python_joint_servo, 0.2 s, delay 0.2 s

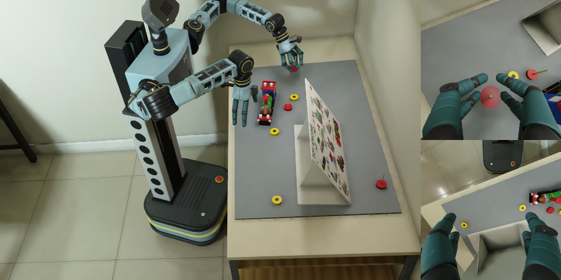R joints 136 35 -114 100 -54 89 147, 433 -130 1075, 0 0 -100, 0 100 0, 112, tips 19 -66 131, 19 66 131, -19 66 131, -19 -66 131. L joints 68 91 -74 112 -90 50 -83, 501 376 905, 51 -23 -83, -27 -96 10, 12, tips 19 16 128, 19 -12 128, -19 -25 131, -19 24 131. Torso joints 632. Base. Camera 890 -1253 2213, -34 60 -72, 92 36 -13
right.servo_j([2.373, 0.611, -1.996, 1.746, -0.934, 1.556, 2.559])
right.gripper.move(0.112)
right.move_thumb(0.019, -0.066, 0.131)
right.move_index(0.019, 0.066, 0.131)
right.move_middle(-0.019, 0.066, 0.131)
right.move_ring(-0.019, -0.066, 0.131)
left.servo_j([1.184, 1.590, -1.288, 1.963, -1.573, 0.872, -1.453])
left.gripper.move(0.012)
left.move_thumb(0.019, 0.016, 0.128)
left.move_index(0.019, -0.012, 0.128)
left.move_middle(-0.019, -0.025, 0.131)
left.move_ring(-0.019, 0.024, 0.131)
torso.move(0.632)
base.move(0.000, 0.000, 0.000)

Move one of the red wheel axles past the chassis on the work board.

right.servo_j([2.373, 0.612, -1.996, 1.748, -0.934, 1.555, 2.560])
left.servo_j([1.308, 1.286, -1.342, 1.939, -1.577, 1.002, -1.425])
left.move_index(0.019, -0.012, 0.127)
left.move_middle(-0.019, -0.011, 0.127)
left.move_ring(-0.019, 0.012, 0.127)
